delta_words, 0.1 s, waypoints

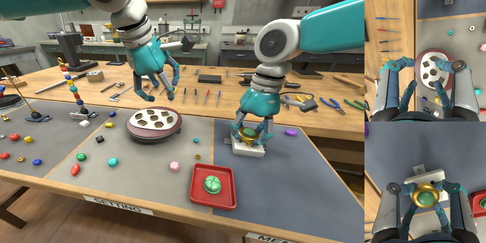R 176 243 286, -1 100 -1, -95 -1 -31, 45, tips 0 -29 122, 30 0 122, 0 29 122, -28 0 122. L -50 141 339, 22 91 36, 59 17 -79, 56, tips 0 35 123, 35 0 123, 0 -35 123, -35 0 123. Base. Head 26 35. Camera 281, 0 58 81, 100 0 0

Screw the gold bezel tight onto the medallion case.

R left 1 up 2 away 2 tipnear 1 cw 39 tipright 1 close 14t500528484i460500474m500461475r538500475 L right 0 tipaway 0 open 1t500499500i500500500m500499500r500500500 B499500500 E495499
